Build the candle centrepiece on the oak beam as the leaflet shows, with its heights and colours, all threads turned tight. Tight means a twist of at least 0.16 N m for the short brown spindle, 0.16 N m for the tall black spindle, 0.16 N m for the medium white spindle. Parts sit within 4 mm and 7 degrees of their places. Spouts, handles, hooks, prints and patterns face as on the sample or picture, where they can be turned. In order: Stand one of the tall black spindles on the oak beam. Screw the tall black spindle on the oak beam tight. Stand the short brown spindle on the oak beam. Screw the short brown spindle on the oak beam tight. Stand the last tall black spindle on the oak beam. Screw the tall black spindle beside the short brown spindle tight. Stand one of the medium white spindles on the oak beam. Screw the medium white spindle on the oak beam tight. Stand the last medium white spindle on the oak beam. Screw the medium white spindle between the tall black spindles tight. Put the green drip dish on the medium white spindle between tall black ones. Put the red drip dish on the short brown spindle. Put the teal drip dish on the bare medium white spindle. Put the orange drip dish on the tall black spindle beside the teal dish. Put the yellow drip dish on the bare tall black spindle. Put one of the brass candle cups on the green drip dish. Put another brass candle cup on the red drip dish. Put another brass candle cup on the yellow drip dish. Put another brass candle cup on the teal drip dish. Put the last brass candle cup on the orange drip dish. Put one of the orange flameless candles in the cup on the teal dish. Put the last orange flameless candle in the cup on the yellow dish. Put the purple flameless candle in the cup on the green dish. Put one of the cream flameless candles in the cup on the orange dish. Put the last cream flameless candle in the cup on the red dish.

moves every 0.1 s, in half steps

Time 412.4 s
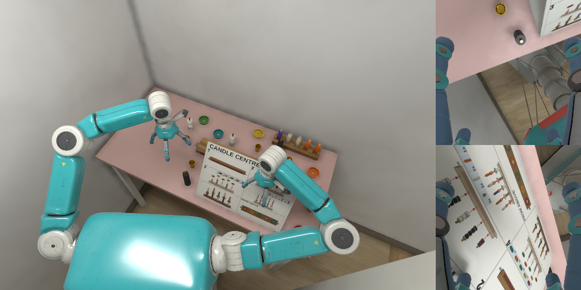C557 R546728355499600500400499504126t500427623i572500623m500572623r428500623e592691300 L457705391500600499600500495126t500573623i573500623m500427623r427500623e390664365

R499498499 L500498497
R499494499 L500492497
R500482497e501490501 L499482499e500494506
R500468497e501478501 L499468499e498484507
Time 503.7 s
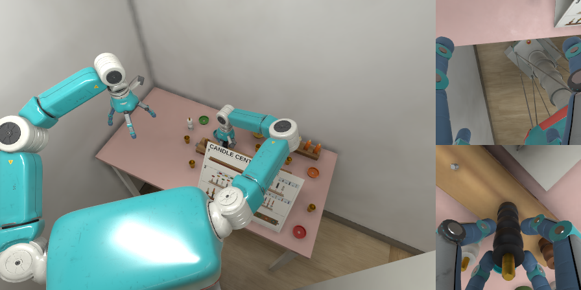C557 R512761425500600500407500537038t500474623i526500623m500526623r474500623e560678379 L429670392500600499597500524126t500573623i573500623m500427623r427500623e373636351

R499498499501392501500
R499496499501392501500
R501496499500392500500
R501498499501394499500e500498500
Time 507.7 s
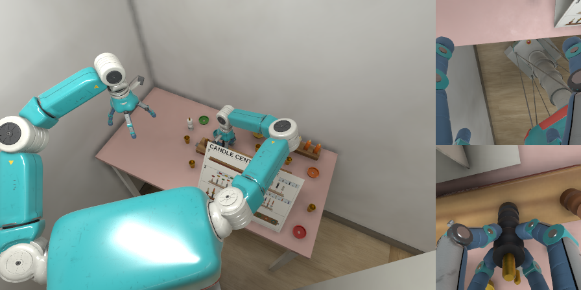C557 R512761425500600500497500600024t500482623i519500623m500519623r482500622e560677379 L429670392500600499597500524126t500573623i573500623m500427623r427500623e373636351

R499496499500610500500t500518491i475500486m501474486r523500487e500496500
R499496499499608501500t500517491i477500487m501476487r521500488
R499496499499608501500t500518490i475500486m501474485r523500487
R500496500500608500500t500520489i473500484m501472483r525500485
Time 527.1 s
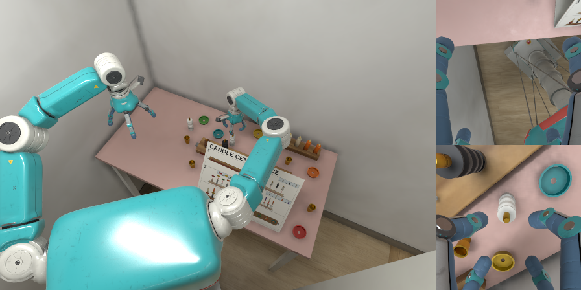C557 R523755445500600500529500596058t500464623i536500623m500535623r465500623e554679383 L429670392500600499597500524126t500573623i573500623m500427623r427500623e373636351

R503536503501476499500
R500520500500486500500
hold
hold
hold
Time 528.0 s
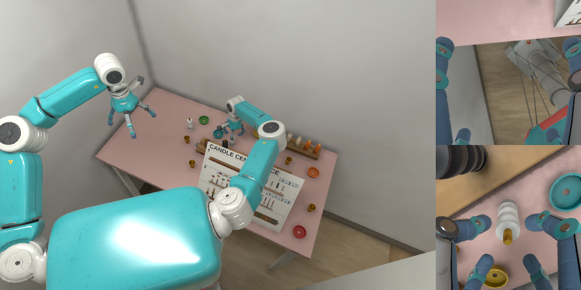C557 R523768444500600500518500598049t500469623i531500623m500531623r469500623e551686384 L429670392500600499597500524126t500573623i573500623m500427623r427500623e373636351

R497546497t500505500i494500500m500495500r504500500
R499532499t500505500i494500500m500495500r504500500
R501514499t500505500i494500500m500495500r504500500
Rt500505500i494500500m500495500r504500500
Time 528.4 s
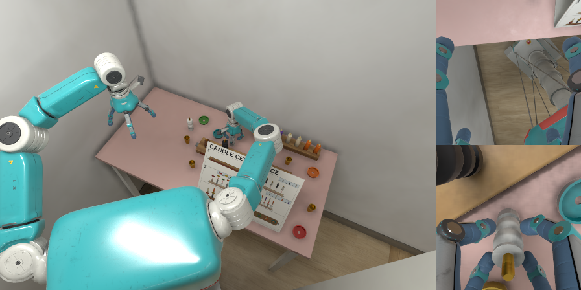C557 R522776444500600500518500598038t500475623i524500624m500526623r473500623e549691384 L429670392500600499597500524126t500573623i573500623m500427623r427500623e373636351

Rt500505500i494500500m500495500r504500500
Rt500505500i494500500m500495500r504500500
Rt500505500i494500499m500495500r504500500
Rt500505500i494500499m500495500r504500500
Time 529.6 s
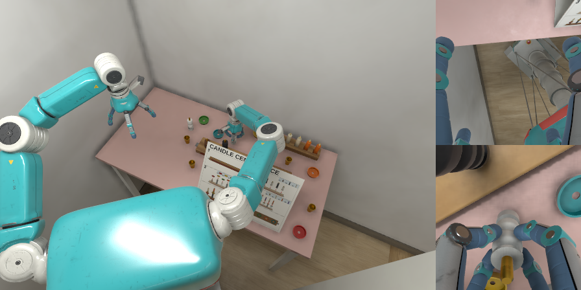C557 R524771444501600500514500599024t500482623i517500623m500519623r479500622e552687383 L429670392500600499597500524126t500573623i573500623m500427623r427500623e373636351

R579444494499468501500
R598458495501466501500
R603470495501466501500
R605478488500466500500e537480474
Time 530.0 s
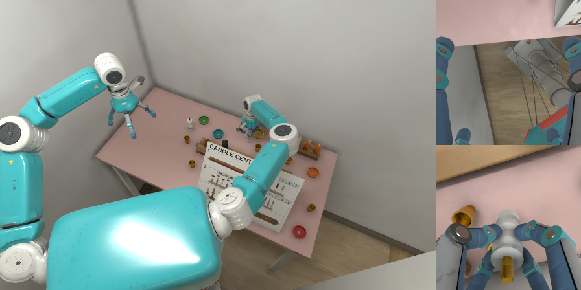C557 R544762444500600500489500599024t500482623i517500623m500519623r479500622e562683377 L429670392500600499597500524126t500573623i573500623m500427623r427500623e373636351

R603480478500466500500e539478469
R593480457500466500500e552480453
R583480436501466499500e564472440
R569480419501464499500e563462427
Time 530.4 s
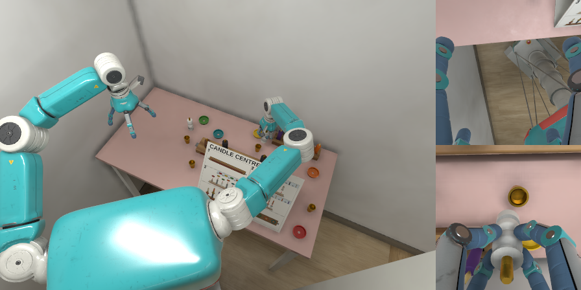C557 R564758435500600500465500594024t500482623i517500623m500519623r479500622e573677368 L429670392500600499597500524126t500573623i573500623m500427623r427500623e373636351

R556480406499464499500e556456426
R543482402499466499500
R536484398500466500500
R530484398500466500500
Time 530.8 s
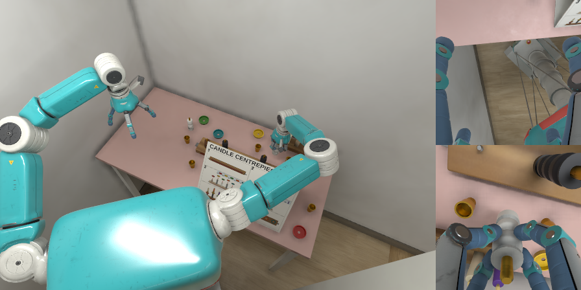C557 R575755414501600500441500581024t500482623i517500623m500519623r479500622e584667350 L429670392500600499597500524126t500573623i573500623m500427623r427500623e373636351

R525484398500468500500
R518486411499472501500
R511488429499478501500
R507492459500488500500
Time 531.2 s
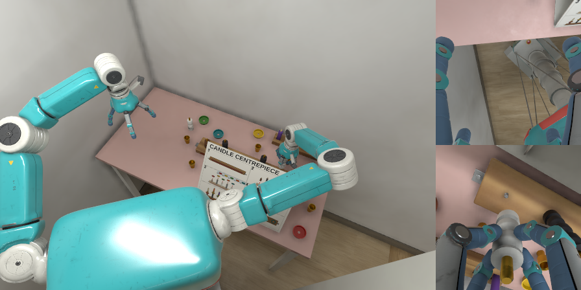C557 R579752395500600500425500566024t500482623i517500623m500519623r479500622e587657336 L429670392500600499597500524126t500573623i573500623m500427623r427500623e373636351

hold
hold
hold
hold
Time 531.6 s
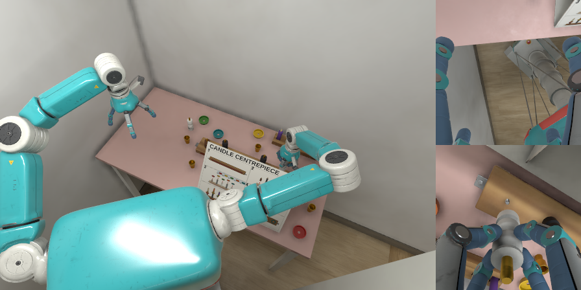C557 R579752394500600500424500565024t500482623i517500623m500519623r479500622e587656335 L429670392500600499597500524126t500573623i573500623m500427623r427500623e373636351

hold
R499498499
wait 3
R503522494
R506546489
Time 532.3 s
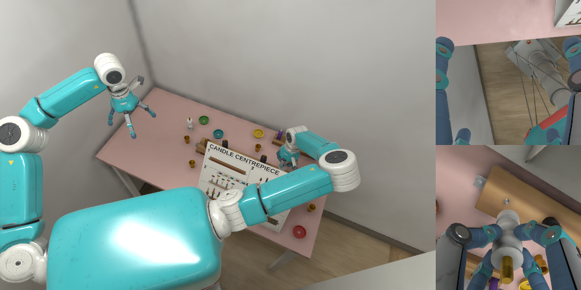C557 R579754393500600500424500565024t500482623i517500623m500519623r479500622e587656335 L429670392500600499597500524126t500573623i573500623m500427623r427500623e373636351

R504554490
R501548496
R500536497
R500524497
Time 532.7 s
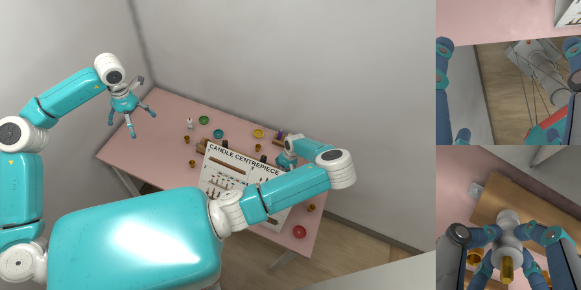C557 R580765392500600500424500565024t500482623i517500623m500519623r479500622e587661339 L429670392500600499597500524126t500573623i573500623m500427623r427500623e373636351

R501518499
R500516500
R500510500
hold
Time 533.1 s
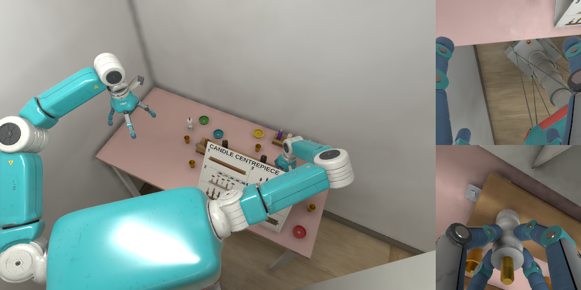C557 R579768392500600500424500565024t500482622i517500623m500519623r479500622e587663340 L429670392500600499597500524126t500573623i573500623m500427623r427500623e373636351

Rt500516492i477499487m500477488r522499489
Rt500518490i474499484m500475486r524499486
R501502499500504500500t500519489i472499482m500473484r526499484
R501502499500528500500i472499482r526499485
R501502499500556500500i472499482r526499485
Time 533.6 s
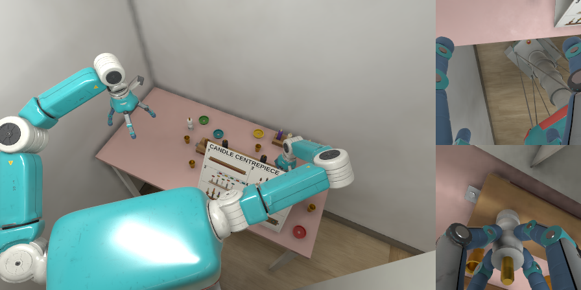C557 R579768392500600500427500568024t500482622i517500623m500519623r480500622e587663340 L429670392500600499597500524126t500573623i573500623m500427623r427500623e373636351

R501502499500580500500i472499482r526499485
R501502499499598501500
R501502499499606501500
R501502499500608500500
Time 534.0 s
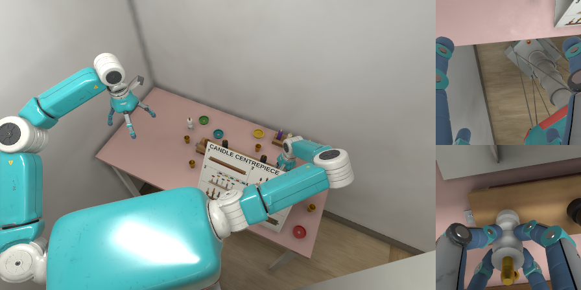C557 R579768392500600500490500599024t500482622i517500623m500519623r480500622e587663340 L429670392500600499597500524126t500573623i573500623m500427623r427500623e373636351

R501502499500608500500
R503502497500608500500
R503502497499608501500
R503502497499610501500
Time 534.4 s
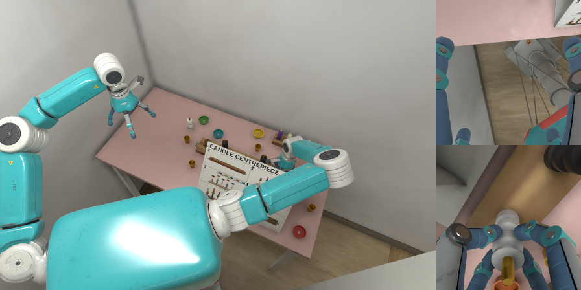C557 R579768393500600501556499583024t500482622i517500623m500519623r480500622e587664340 L429670392500600499597500524126t500573623i573500623m500427623r427500623e373636351

R503502497499610499500e497498506
R501502496499610499500
R501502496500608500500
R503502494499608501500
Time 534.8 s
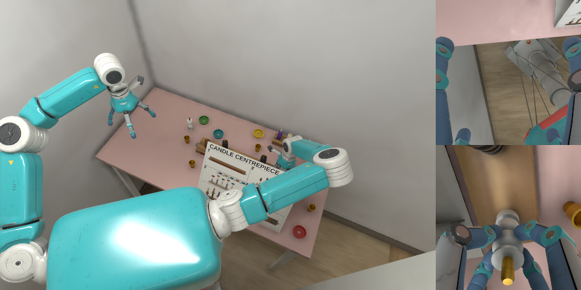C557 R579768393501600501600499507024t500482622i517500623m500519623r480500622e587663341 L429670392500600499597500524126t500573623i573500623m500427623r427500623e373636351

R503502494499608501500
R501502496499608501500
R500502494500608500500
R500502494500600500500
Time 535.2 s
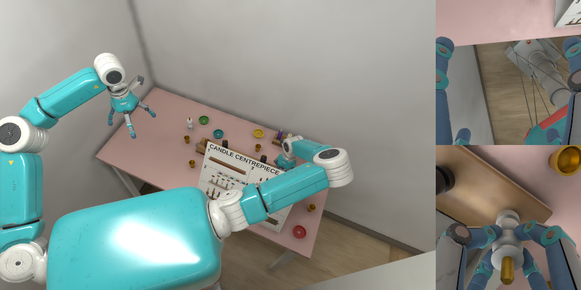C557 R580768393500600500581500442024t500482622i517500623m500519623r480500622e587663341 L429670392500600499597500524126t500573623i573500623m500427623r427500623e373636351

R500502494499566501500
hold
hold
hold
Rt500510496i485500493m501485494r514500494
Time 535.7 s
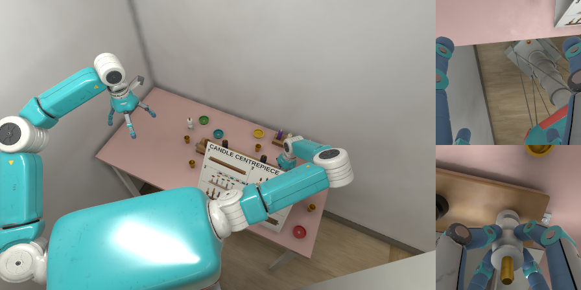C557 R580768393500600501553500415024t500482622i517500623m500519622r480500622e587663341 L429670392500600499597500524126t500573623i573500623m500427623r427500623e373636351

R499500496499496499500t500501500i499500500m500499500r501500500
R499498496499488499500t500499500i501500500m500501500r499500500
R499498496499474501500t500498500i502500500m500503500r498500500
R499498496499440501500t500497499i503500499m500503499r497500499
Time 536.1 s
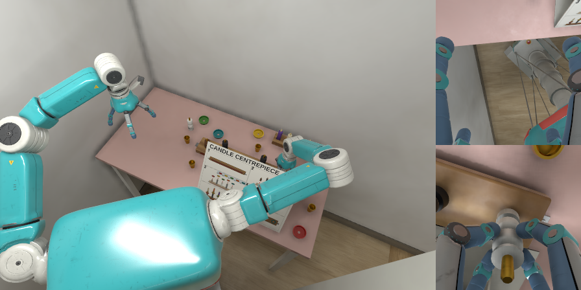C557 R580768393500600500566500425029t500479623i520500624m500521623r478500622e587663341 L429670392500600499597500524126t500573623i573500623m500427623r427500623e373636351

R500496497500410500500t500497499i503500499m500504500r496500500
R499494499500396500500t500497499m500503500r498500500
R499496499500394500500t500498500r501500500
R500498500500394500500i503500500r501500500
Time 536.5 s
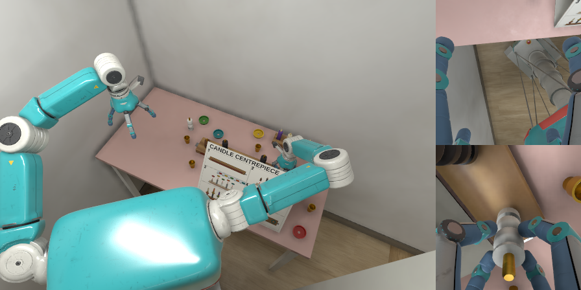C557 R580768392501600500600499492035t500476622i522500623m500525623r476500622e587663341 L429670392500600499597500524126t500573623i573500623m500427623r427500623e373636351

R500498500500394500500i503500500r500500501
R501496499500394500500t500499501m500501500r499500501
R500496497501394501500r498500501
R500498497501394501500e499494501
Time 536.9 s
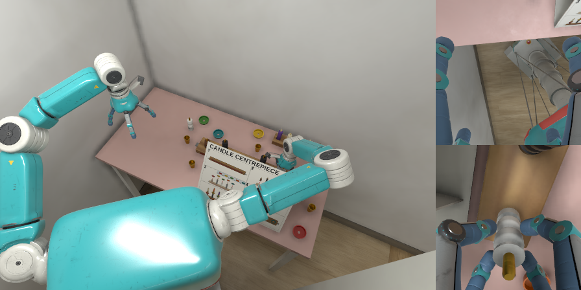C557 R580768392500600500576500565037t500475623i525500623m500525623r475500623e587663340 L429670392500600499597500524126t500573623i573500623m500427623r427500623e373636351

R500498500500394500500t500499500
R499496501500392500500
R500498497500394500500
R501498499500394500500
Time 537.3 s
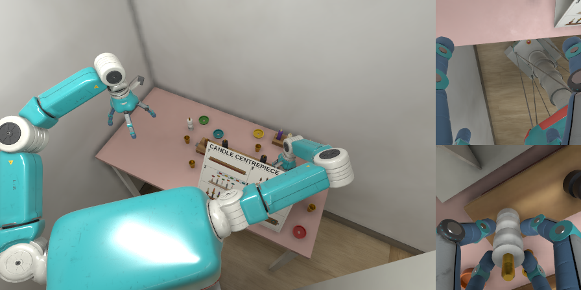C557 R580768392500600500507500600038t500474623i525500623m500525623r475500623e587663341 L429670392500600499597500524126t500573623i573500623m500427623r427500623e373636351

R501498499500394500500
R500498500500394500500
R500498500501394499500
R500498497501396499500
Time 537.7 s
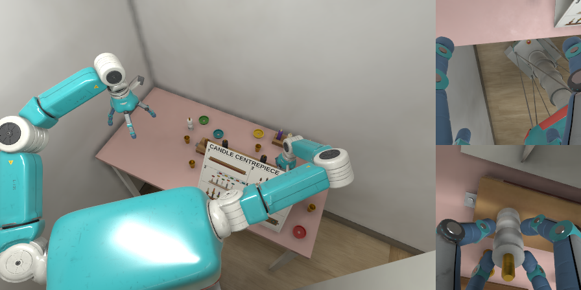C557 R580768392501600500434500575038t500474623i525500623m500525623r475500623e587663341 L429670392500600499597500524126t500573623i573500623m500427623r427500623e373636351

R500496497500394500500
R500496500500392500500
R500498500500394500500
R501498499500394500500
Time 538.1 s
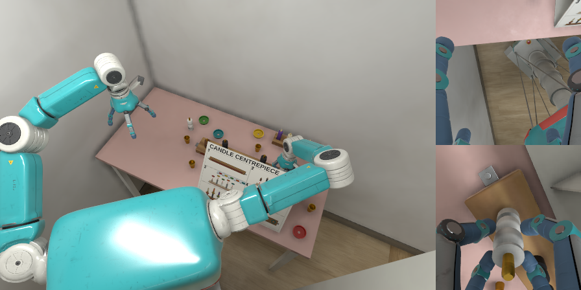C557 R580768392500600500400500505038t500474623i525500623m500525623r475500623e587663340 L429670392500600499597500524126t500573623i573500623m500427623r427500623e373636351

R501498499500394500500
R500498497500394500500
R499498499500394500500
R500498500500394500500
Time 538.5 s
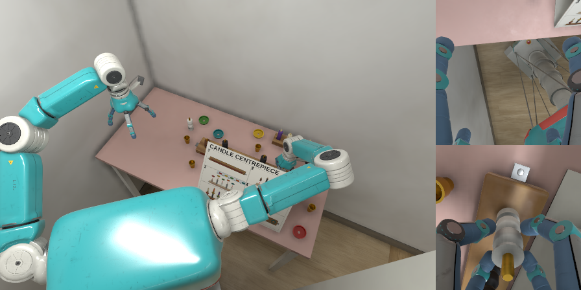C557 R580768392500600500426500432038t500474623i525500623m500525623r475500623e588664340 L429670392500600499597500524126t500573623i573500623m500427623r427500623e373636351

R501498499500394500500
R501496499500394500500e497494503
R500496497500402500500
R499496501501436501500
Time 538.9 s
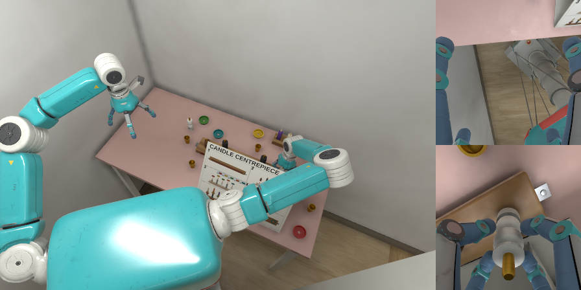C557 R580768392500600499491500400038t500474623i525500623m500525623r475500623e587663341 L429670392500600499597500524126t500573623i573500623m500427623r427500623e373636351

hold
hold
R500498497501500499500
hold
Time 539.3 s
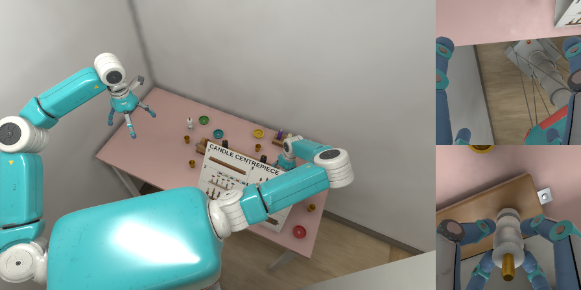C557 R580768392501600500495500400038t500474623i525500623m500525623r475500623e587663340 L429670392500600499597500524126t500573623i573500623m500427623r427500623e373636351

R500498497500500500500
hold
R500498500t500504500i497500500m500496500r504500500
Rt500505500i496500500r505500500
R500496500500504500500t500505500m500496500r505500500
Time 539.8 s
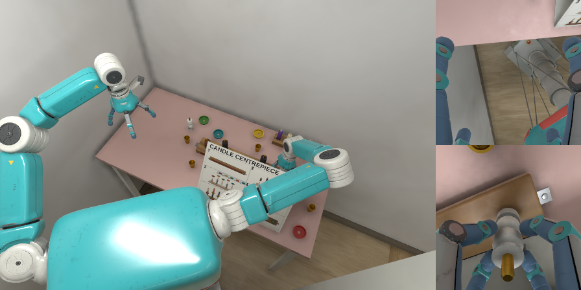C557 R580768392500600500495500400035t500476623i524500623m500524623r476500623e587663341 L429670392500600499597500524126t500573623i573500623m500427623r427500623e373636351

R500496500500514500500t500505500i496500500m500495500r505500500
R501498499500528500500t500505500i496500500r505500500
R500498497500558500500t500501500i496500500m500495500r503500500
R500498497500588500500t500504498i496500498m500495498r506500497
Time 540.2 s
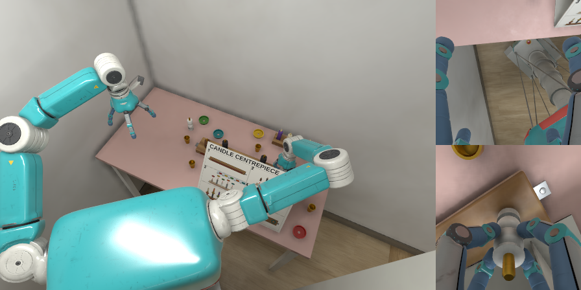C557 R580768393500600500471500404027t500480624i520500623m500521624r480500624e587663340 L429670392500600499597500524126t500573623i573500623m500427623r427500623e373636351

R500500497500602500500t500512494i485500492m500484492r517500491
R501500499500606500500t500519490i476500486m500475485r526500485
R501498499500608500500m500476486r525500486
R500496497500608500500t500514493i482500491m500481490r520500490
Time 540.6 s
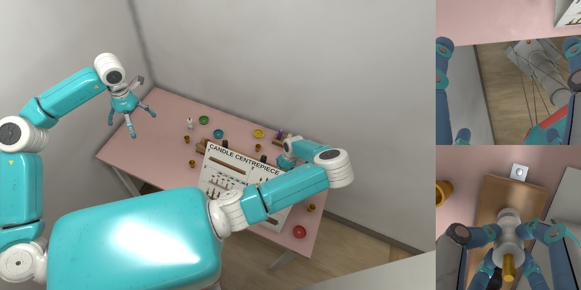C557 R580768393501600500412500452024t500482623i519500622m500519623r482500623e587663340 L429670392500600499597500524126t500573623i573500623m500427623r427500623e373636351

R500496497500606500500
R500498497500606500500
R500498497500608500500
R500496497500606500500
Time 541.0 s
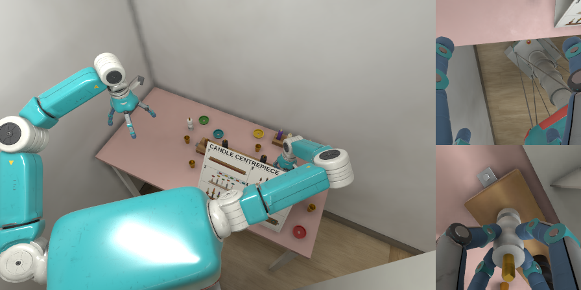C557 R580768392501600500402501520024t500481623i519500622m500519623r481500623e587663340 L429670392500600499597500524126t500573623i573500623m500427623r427500623e373636351

R500498497500606500500
R500498497500606500500
R499496499500606500500
R500498500501608501500t500515492i481500490m500479489r521500488
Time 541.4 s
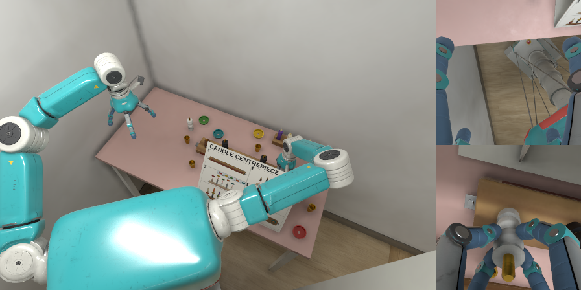C557 R580768392501600500454501589024t500482623i519500622m500519623r481500623e587664340 L429670392500600499597500524126t500573623i573500623m500427623r427500623e373636351

R501498499501606501500t500514493i482500491m500481490r520500489
R500496497500606500500t500515492i481500490m500480489r521500488e497496506
R500498500500606500500t500514493i482500491m500481490r520500490
R500498500500608500500t500515492i480500490m500479489r521500489
